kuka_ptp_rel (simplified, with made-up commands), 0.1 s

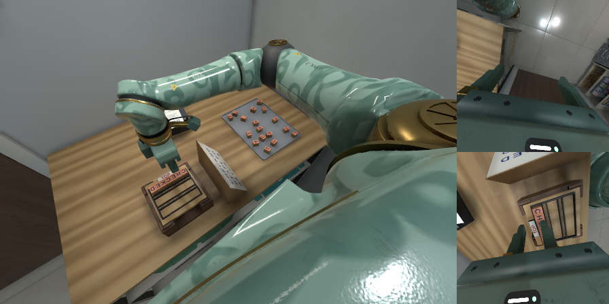R joints 84 29 -87 111 -139 111 145, 421 -87 136, 0 0 -100, -99 16 0, 31. L joints 23 128 -16 115 153 -92 38, 334 461 348, 0 0 -100, 0 100 0, 110. Torso joints 315. Base. Head -40 56. Camera 129 -46 559, 43 -36 -83, -65 -76 0

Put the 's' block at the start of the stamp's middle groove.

R: PTP_REL {A1 -0.12, A2 4.15, A3 0.41, A4 1.02, A5 0.61, A6 -0.48, A7 -1.35}
